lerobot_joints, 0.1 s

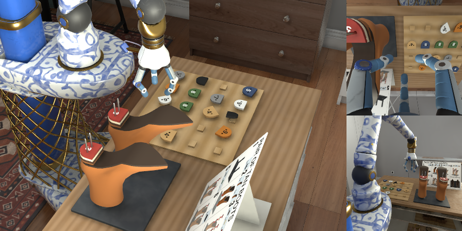R joints 14 12 -16 108 5 59 -89, 439 -191 240, 0 0 -100, 55 84 0, 55, tips 0 -35 146, 31 18 147, -31 18 147. Torso joints 445. Base. Camera 882 -1192 1100, -27 70 -66, 94 35 -2
{"j1.pos": 13.8, "j2.pos": 12.2, "j3.pos": -16.3, "j4.pos": 108.1, "j5.pos": 4.5, "j6.pos": 59.0, "j7.pos": -88.9, "grip.pos": 39, "thumb_x.pos": 0.0, "thumb_y.pos": -35.5, "thumb_z.pos": 146.3, "index_x.pos": 30.5, "index_y.pos": 18.0, "index_z.pos": 146.6, "middle_x.pos": -30.6, "middle_y.pos": 17.7, "middle_z.pos": 146.7, "t1.pos": 445.2, "forward.pos": 0.0, "left.pos": 0.0, "turn_left.pos": 0.0}

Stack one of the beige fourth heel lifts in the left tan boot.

{"j1.pos": 11.4, "j2.pos": 16.7, "j3.pos": -15.2, "j4.pos": 113.8, "j5.pos": 6.6, "j6.pos": 48.8, "j7.pos": -87.2, "grip.pos": 38, "thumb_x.pos": 0.0, "thumb_y.pos": -35.3, "thumb_z.pos": 146.3, "index_x.pos": 29.7, "index_y.pos": 17.3, "index_z.pos": 146.4, "middle_x.pos": -30.0, "middle_y.pos": 17.2, "middle_z.pos": 146.7, "t1.pos": 444.7, "forward.pos": 0.0, "left.pos": 0.0, "turn_left.pos": 0.0}
